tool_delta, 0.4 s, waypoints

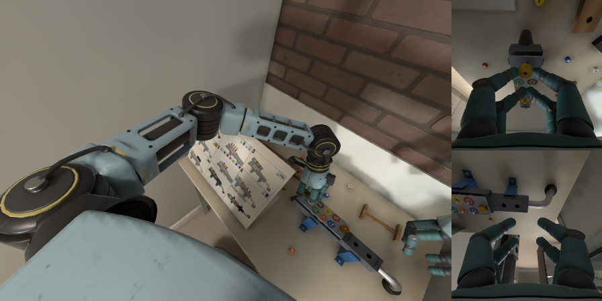R 457 445 33, -25 94 -23, 69 0 -72, 33, tips 19 -24 131, 19 25 131, -19 24 131, -19 -24 131. L 288 515 203, 22 94 -27, 77 0 63, 18, tips 19 15 131, 19 -19 131, -19 -6 130, -19 6 131. Base. Camera 1497, 0 80 60, 100 0 0

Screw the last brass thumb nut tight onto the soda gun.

R500500500t500500500i500500500m500500500r500500500 L502501506500500500485t500496499i500506498m500505498r500495498 B500500500
